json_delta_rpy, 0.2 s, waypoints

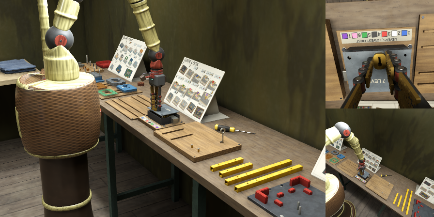R 503 27 88, 0 0 -100, -25 97 0, 25. Base. Camera -19 -1983 801, 25 91 -33, 96 -27 -1

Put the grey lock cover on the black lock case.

{"arm": {"position": {"x": 0.4, "y": -0.7, "z": 1.4}, "rotation": {"roll": 0.2, "pitch": -0.1, "yaw": 0.4}, "grip": 0.08}, "base": {"forward": 0.1, "left": 0.0, "turn_left": 0.0}}
